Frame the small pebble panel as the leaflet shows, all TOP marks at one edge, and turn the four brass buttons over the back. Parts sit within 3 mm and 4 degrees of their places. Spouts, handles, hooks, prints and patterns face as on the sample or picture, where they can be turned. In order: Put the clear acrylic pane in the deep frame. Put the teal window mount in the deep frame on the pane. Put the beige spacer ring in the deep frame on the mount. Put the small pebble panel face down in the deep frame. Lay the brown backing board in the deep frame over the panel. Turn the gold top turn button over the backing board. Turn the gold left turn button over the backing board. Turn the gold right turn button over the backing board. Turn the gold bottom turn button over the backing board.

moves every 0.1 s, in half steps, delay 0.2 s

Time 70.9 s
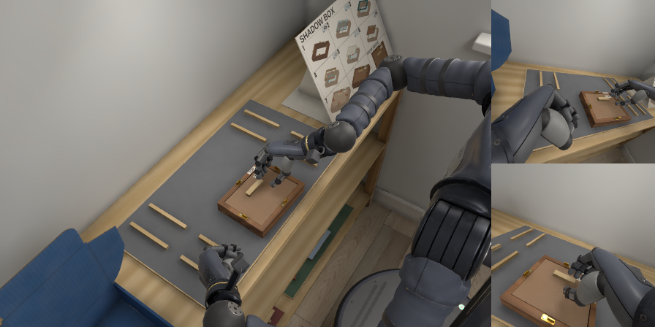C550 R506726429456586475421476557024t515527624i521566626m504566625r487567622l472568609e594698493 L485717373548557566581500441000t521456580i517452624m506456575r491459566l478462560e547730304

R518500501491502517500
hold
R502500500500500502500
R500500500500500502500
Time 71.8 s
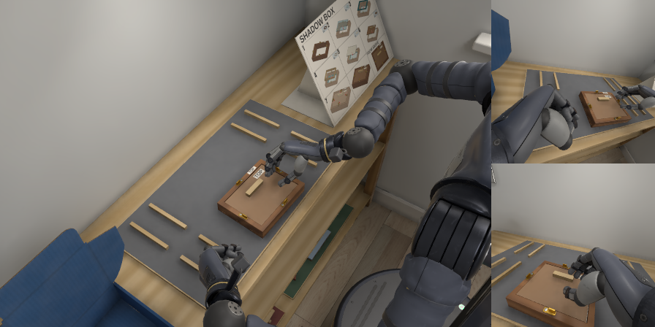C550 R509725429444578471426469559024t515527624i521566626m504566625r487567622l472568609e601703495 L485717374548557566581500441000t521456580i517452624m506456575r491459566l478462560e547730304

Rt549545475i504559485m499561496r498537501l495519498
Rt533558460i504559475m500572480r496561486l490541487
Rt503555457m501556474r497557477l490542482
Rt489536470m501528480l494531482
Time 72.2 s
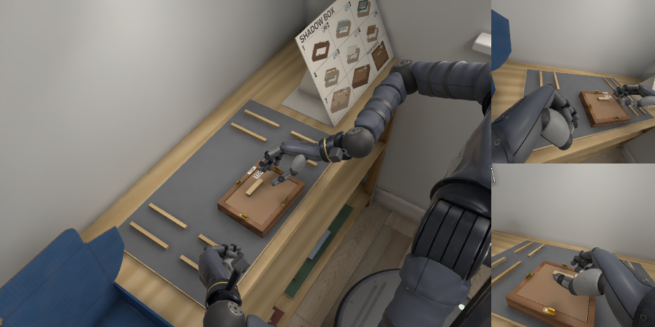C550 R509725429444578471426469559040t562557611i524614619m503610628r486593625l469580609e601703495 L485717373548557566581500441000t521456580i517452624m506456575r491459566l478462560e547730304

Rt495515485i500503497r499514489l498513490
Rt497502499i496488511m500493506r500501499l500504496
Rt498485510i491458524m499451522r500476514l501491507
Rt486471514i492428524m500408503r504425511l506454514
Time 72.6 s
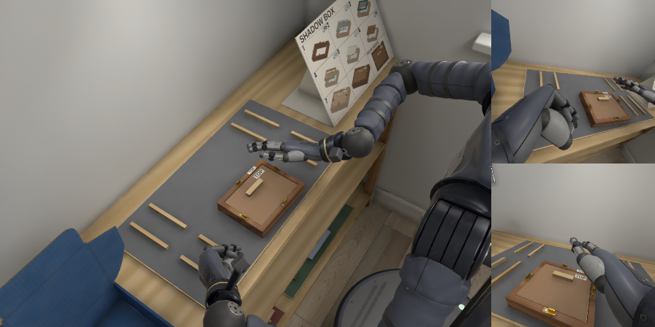C550 R509725429444578471426469559028t561601574i526638602m504651605r483640602l461618590e601703495 L485717373548557566581500441000t521456580i517452624m506456575r491459566l478462560e547730304

Rt475458508i495429512m502406464r507405475l514426493
Rt466456495i500448499m503442452r506429450l514433464
Rt476470494i501475496r504472457l517467460
Rt487484497l507495474
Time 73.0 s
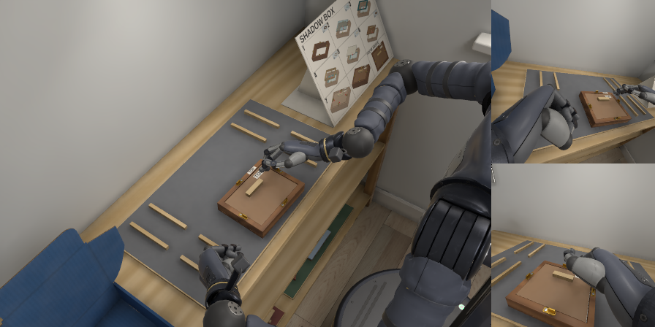C550 R509725429444578471426469559000t542569588i516564628m505550597r488551601l463553597e601703495 L485717373548557566581500441000t521456580i517452624m506456575r491459566l478462560e547730304

Rt496495499m500500495r500500494
R498502502t498498499m500500496r500500495l500500496 L499500504
R488510502t498498499i500498499l500500498 L499504516499504504500
R480520501t499499499m500500499 L497506532501508508500
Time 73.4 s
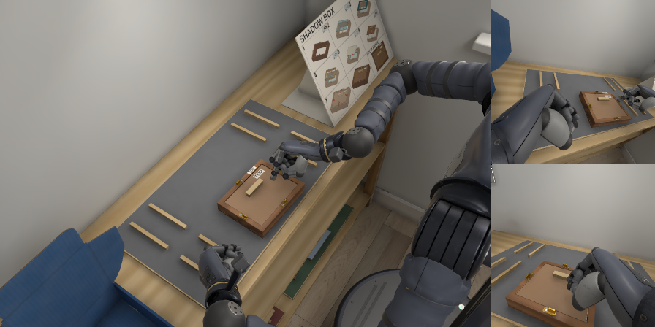C550 R509725429444578471426469559000t523546582i517550625m506543576r490540569l478539561e601703495 L485717374548557566581500441000t521456580i517452624m506456575r491459566l478462560e547730304

R480534501t499499499 L494510554502514512500
R484542499t499500499i500499500 L493516572502518514500
R492544501i500500501e501514492 L493518586501522518500
R498542502i500499500 L493518596503524521500
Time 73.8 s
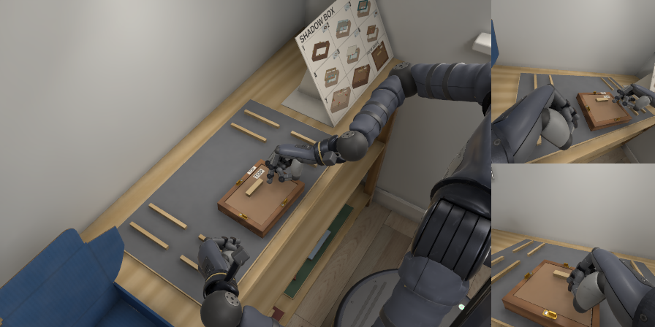C550 R505731430444578471426469559000t522544581i517548624m506543574r490540566l478539560e601706492 L484719382550560563575506435000t521456580i517452624m506456575r491459566l478462560e542730309

R500534502i500499500 L492518600503526523500
R502540500i500501500 L490520600503526523500
R500542502 L486524601503526523500
Ri499502501 L486526601503526521500
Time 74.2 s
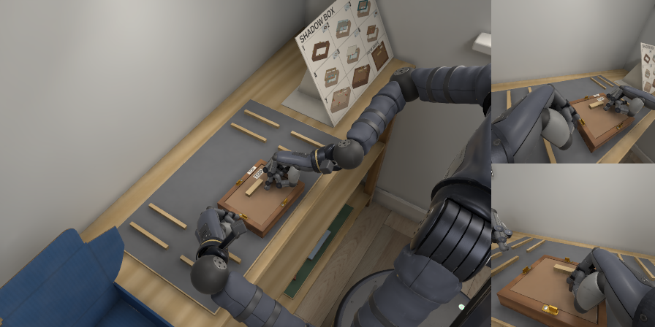C550 R505735429442576471426467559000t521544580i517548624m506543574r490540566l478539560e602708492 L483723403551567554560518422000t521456580i517452624m506456575r491459566l478462560e532730322

L486524601503524521500
L487522595503522521500
L490524579501520518500
L491528557500514512500
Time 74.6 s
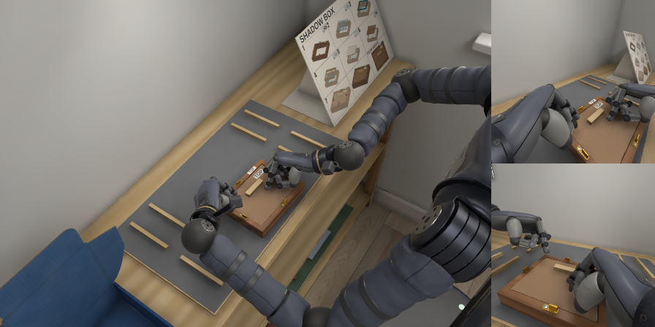C550 R505735429442576471427466559000t521544580i518548625m506543574r490540566l478539560e602708492 L482728424549574546540528412000t521456580i517452624m506456575r491459566l478462560e524728339

L493532531501506506500
L496528510
Ri498502500 L501518496500500500500
Rl499500500 L503506492
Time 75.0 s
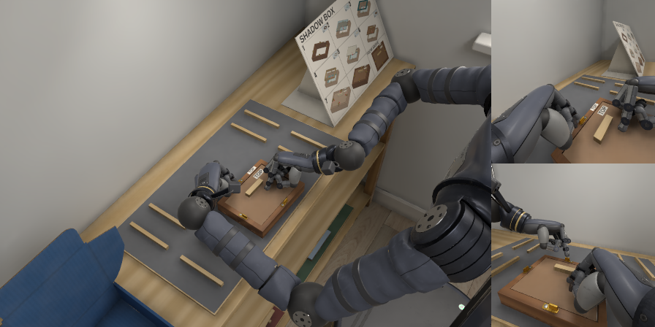C550 R505735429442576471427466559000t521544580i518548625m506543574r490540566l478539560e602708492 L481734434547578542529531409000t521456580i517452624m506456575r491459566l478462560e523727345

Ri499501500 L508502487500498500500
L513502482500492498500
L517502484498478498500e539526472
Rl501500500 L516504490498468498500i501504499
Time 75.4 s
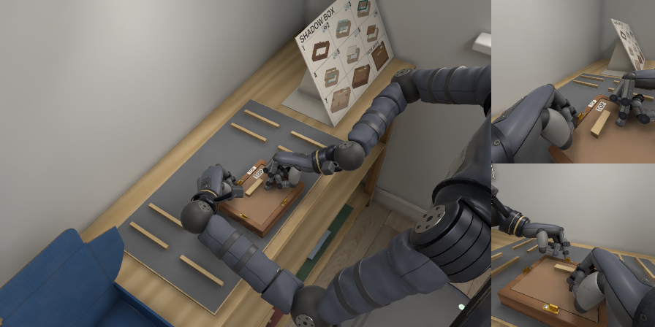C550 R505735429442576471427466559000t521544580i517547624m506543574r490540566l477539559e602708492 L483735432546578543530532410000t521456580i517449625m506456575r491459566l478462560e525729342

L519504497500464500500
L518504501500462500500i501505499
L517504505500462498500
Ri498502500 L517504509500464498500
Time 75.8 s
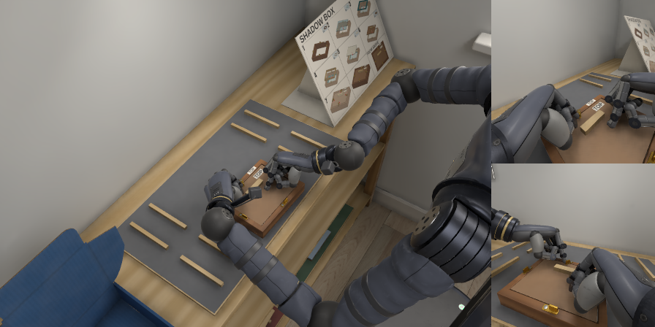C550 R505735429442576471427466559000t521544580i517547624m506543574r490540566l478539560e602708492 L486735430536578551547531418000t521456580i517450625m506456575r491459566l478462560e533734337

L514502514500464498500
Ri498503500l499500500 L510502516500466498500i500501500
L508502513500480498500
hold
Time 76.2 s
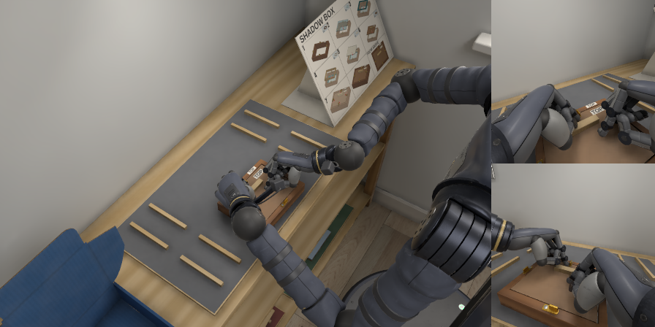C550 R505735429442576471427466559000t521544580i517547624m506543574r490540566l478539560e602708492 L489735431519578559570531436000t521456580i518456623m506456575r491459566l478462560e547741336

Li499498501
Ri498503500 Li499497501
Ri498504501 L504502513i499496501
Ri498505501 L501492508i499497501
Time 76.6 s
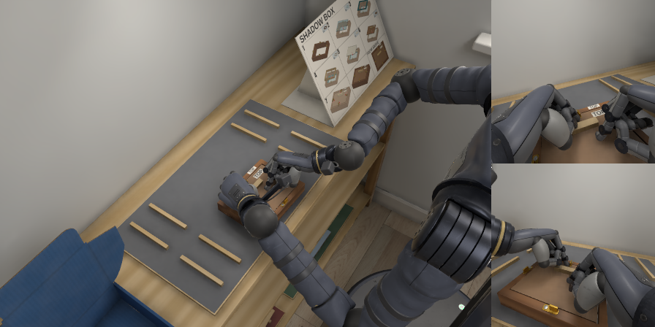C550 R505735429442576471427466559000t521544580i517547624m506543574r490540566l477539560e602708492 L489735431516578560574531441000t521456580i518456623m506456575r491459566l478462560e549741337

Ri498505501 L496482499
Ri498506501 L491480480i499497501e498498490
L488486458i499496501
Ri498506501 L488494435i500498501
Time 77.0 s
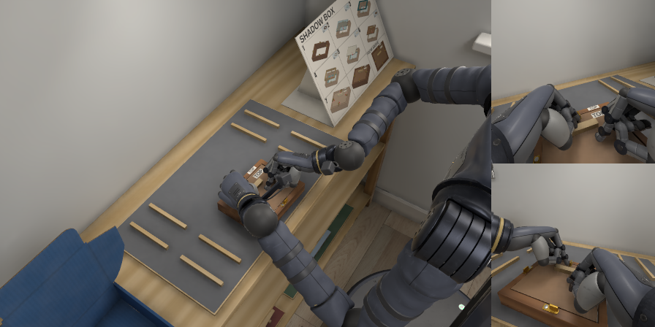C550 R505735429442576471427466559000t521544580i517548625m506543574r490540566l477539560e602708492 L490732430516578560574531440000t521456580i517454624m506456575r491459566l478462560e548741336

Ri497507501 L490502423i500499500
L490506420
Ri497507501 L492506424
Ri497507501 L492510438500500500500i500501500
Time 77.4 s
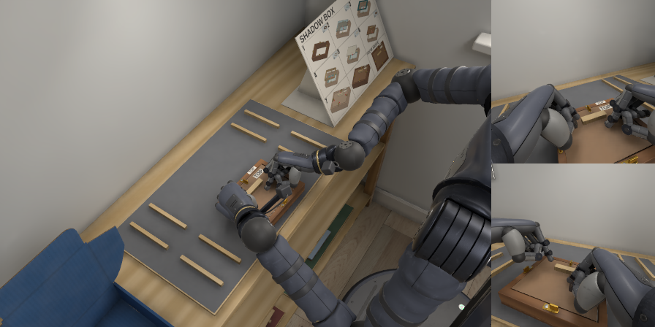C550 R505735429442576471427466559000t521544580i517549625m506543574r490540566l477539560e602708492 L488730416516578560574531440000t521456580i517453624m506456575r491459566l478462560e550739324

Ri497507501 L493516456i500502500
Ri497507501 L495522479i500501500
Ri497508501 L496524497i500499500
L500518510
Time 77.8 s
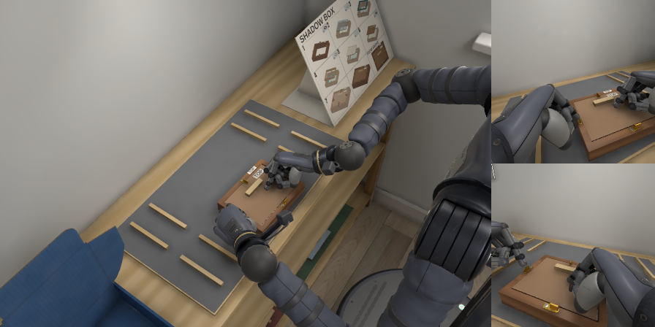C550 R505735429442576471427466559000t521544580i517550625m506543574r490540566l477539560e602708492 L488732403516578561574532440000t521456580i517453624m506456575r491459566l478462560e554738316

L503508517
L503504521i500498501
Ri497508501 L502504527
L500504528
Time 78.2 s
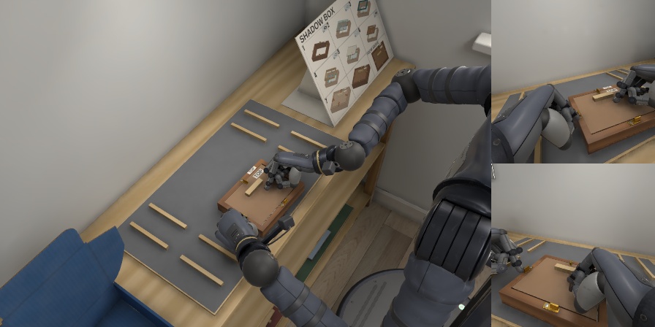C550 R505735429442576471427466559000t521544580i517550625m506543574r490540566l477539560e602708492 L489734404516578560574531441000t521456580i518455624m506456575r491459566l478462560e555738317

Ri497508501 L496504528i499496501
Ri497508501 L494504527
Ri497508501 L490504527
L486504524i498492503
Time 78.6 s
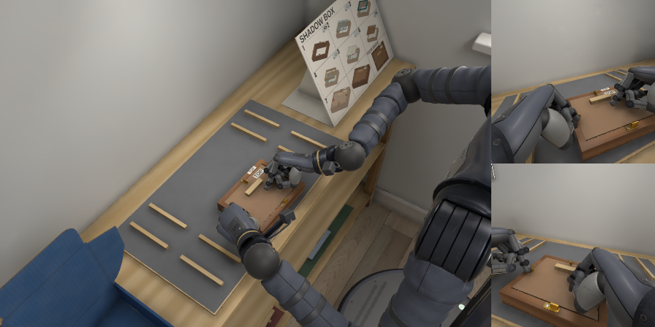C550 R505735429442576471427466559000t521544580i517550625m506543574r490540566l477539560e602708492 L489734408516578560574531440000t521456580i518456623m506456575r491459566l478462560e554739319

L486506522i498491503
Li498490503
Li498488504
Li498487504
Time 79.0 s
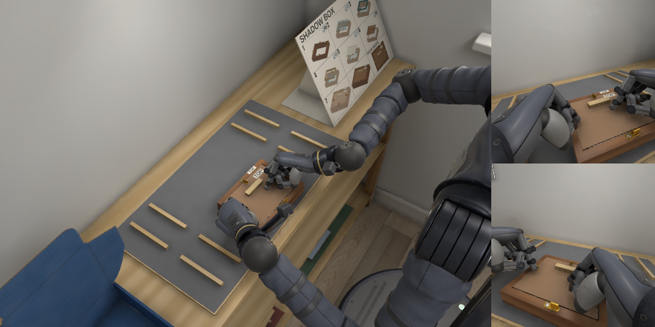C550 R505735429442576471427466559000t521544580i517551625m506543574r490540566l477539560e602708492 L488734412516578560574531440000t521457581i518459622m506456575r491459566l478462560e552739322

R495540505 Li497486504
R495538505i498506501 L491502507
R495526505i498504500l501500500 L498496502i498487504e503502505
R495512505 L507486497i498489503e506502501
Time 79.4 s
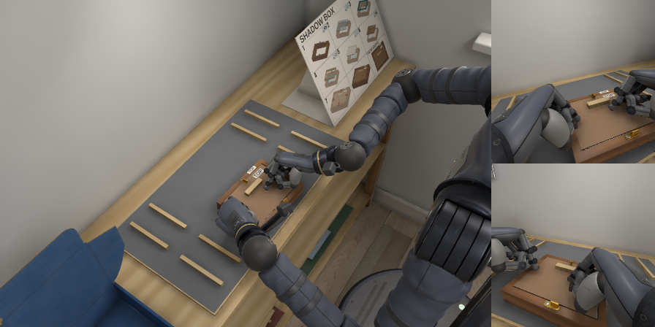C550 R505735429441576471427466559000t521544580i516553626m506543574r490540566l477539560e602708492 L488734412516578560574531440000t521457581i518456623m506456575r491459566l478462560e552739322

R497492506499502492500i498503500 L519478507i498489503
R500476510 L529478523
R508468526i499501500 L536486540i500499500
R519476544i500497499e527476535 L535498546i501506498
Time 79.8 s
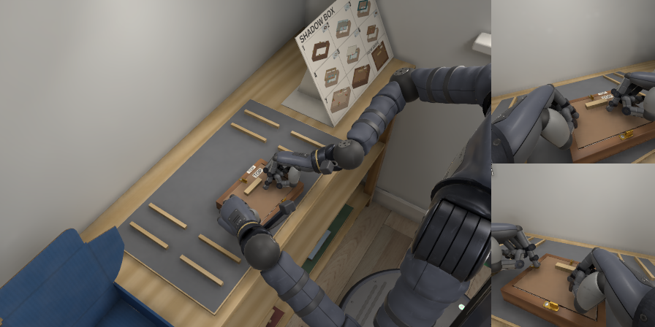C550 R505734430444578471426469559000t521544580i516552626m506543574r490540566l478539560e601706492 L491731413516578561574531440000t521456580i516445626m506456575r491459566l478462560e553740323

R529490561i501497499e548476544 L523516534i501507498
R532502570e560480544 L508532515i501508498
R529510563e559484536 L501540504i501504499
R521514548e547492524 L502538500
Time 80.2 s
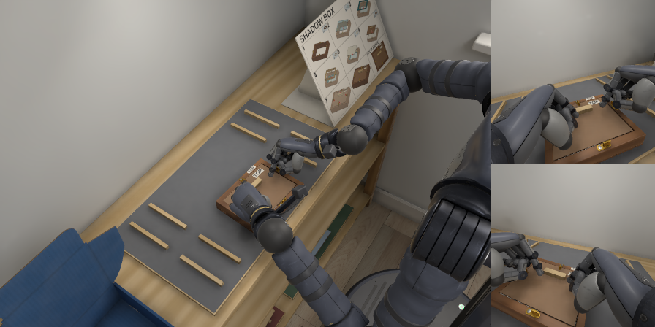C550 R508730438444578471426469560000t521544580i517547624m506543574r490540566l478539560e607702499 L497731420516578561574531440000t521456580i517449625m506456575r491459566l478462560e555742327

R512520526i499502501e527500510 L500536498i500499500
R501524506 L500542498i499499500
R489518494500502500500 L500542500
R482508487
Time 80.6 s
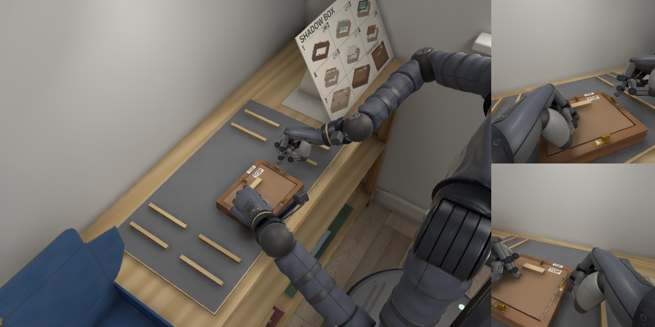C550 R514733449444578471426469559000t521544580i517547624m506543574r490540566l478539560e617701504 L497735421515577563574534441000t521456580i518453624m506456575r491459566l478462560e559742326

R484504483 L500542500493502495500
R489502480i500499500
R489502478i500499500 Li499499500
R492502474
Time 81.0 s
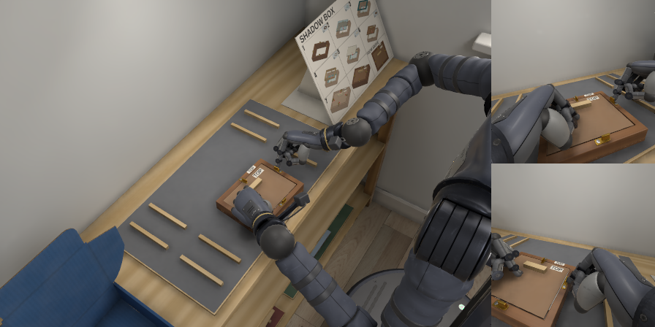C550 R512734447444578472427469560000t521544580i517549625m506543574r490540566l478539560e614703502 L497735421515576563573534441000t521456580i518452624m506456575r491459566l478462560e559742326

R494502473
R496502471
R498502471i501495499
R500502472i501492498
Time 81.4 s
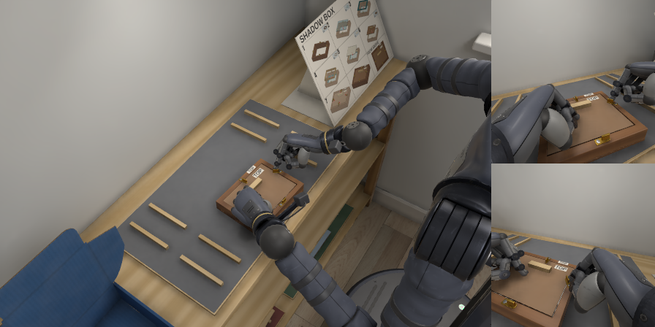C550 R512734444444578473427468561000t521544580i516553626m506543574r490540566l478539560e613704500 L497735421515576563573534441000t521456580i517452624m506456575r491459566l478462560e559742326

Ri502489497 Li499498500
Ri502487496
Ri502485496
hold
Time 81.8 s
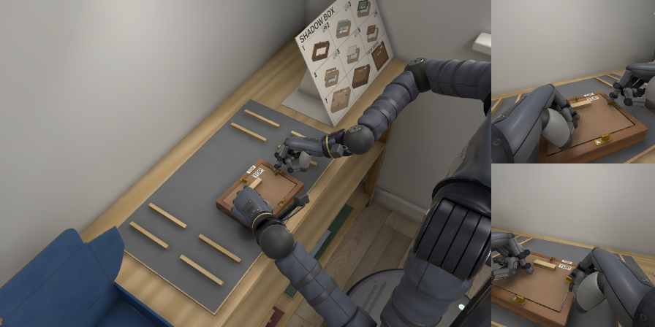C550 R513734441443578473427468561000t521544580i516557627m506543574r490540566l478539560e612705499 L497735421515576563573534441000t521456580i517453624m506456575r491459566l478462560e559742326

R500504488i503485495
R500502490i503484495e496494501 Li498498500
R490492496i503483494 Li498497500
R484484498i502482494
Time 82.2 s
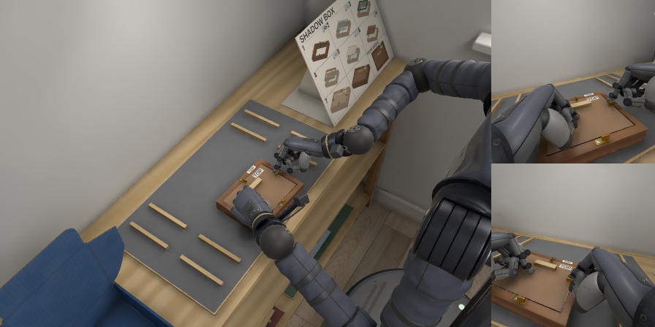C550 R513734441443578473427468561000t521544580i516555627m506543574r490540566l478539560e612705499 L497735421515576563573534441000t521456580i517453624m506456575r491459566l478462560e559742326

R492482474498500500500
R506486448
R517494428500502498500i501497499e465520468 Li498497500
R523500417i500502501e462526460 Li498497500
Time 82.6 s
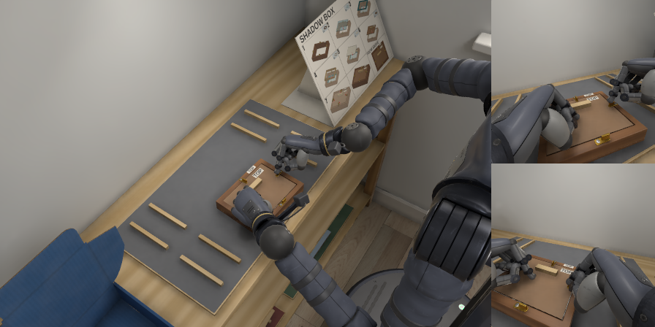C550 R512731438443577472427469561000t521544580i518541622m506543574r490540566l478539560e608705497 L498735420515576563573534441000t521456580i517452625m506456575r491459566l478462560e559742326

R525506421i499504501e468530457 Li498496500
R518512436i499503501e476528460
R508520463e490520476
R496528489i499504501e502514490 Li498496500
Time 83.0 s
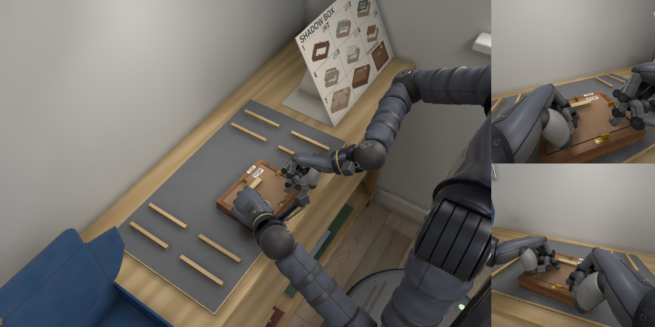C550 R518730421443578473427469561000t521544580i518544623m506543574r490540566l478539560e601711488 L498735420515576563573535441000t521456580i517451625m506456575r491459566l478462560e559742326

R482520509i500502501e504502503 Li498495501
R475510520e503494509
R475504520e500490510
R479504517i499503501
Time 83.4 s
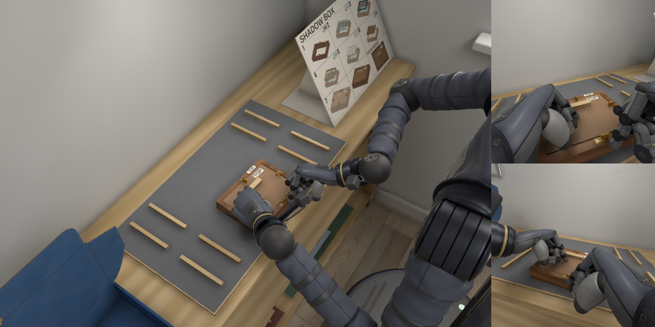C550 R517734419444578473427469561000t521544580i518545624m506543574r490540566l478539560e601712488 L498735420515576563573535441000t521456580i517451625m506456575r491459566l478462560e559742326

R477504515 Li498495501
R474504514i498509503
R472504510i498511504
R473504504i498511504
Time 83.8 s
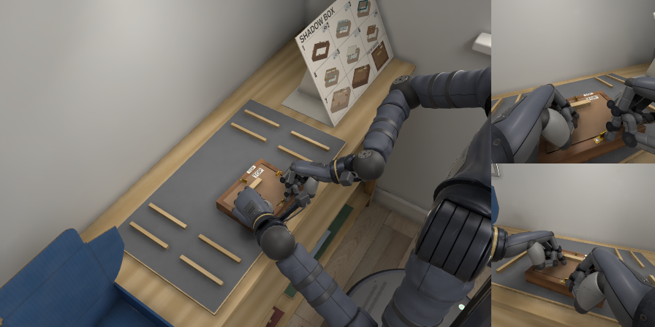C550 R514734421444578472427469561000t521544580i519540621m506543574r490540566l478539560e600711488 L498735420515576563573535441000t521456580i517450625m506456575r491459566l478462560e559742326

R474504498i497514505 Li498495501
R473504494i497515505
R477504494i497516506
Ri498512503
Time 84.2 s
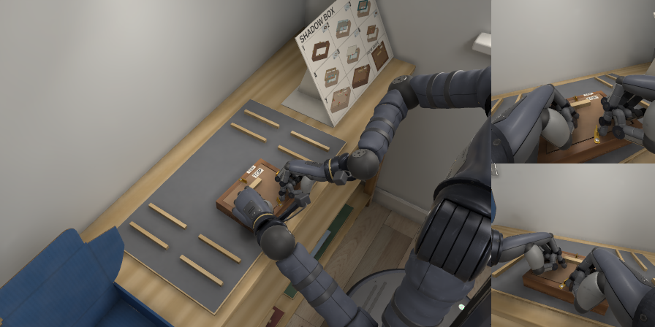C550 R512734421444578473427469561000t521544580i519540621m506543574r490540566l478539560e599710487 L498735420515576563573535441000t521456580i517450625m506456575r491459566l478462560e559742326

Ri498510502 Li498494501
Ri501496499
Ri501491498
hold
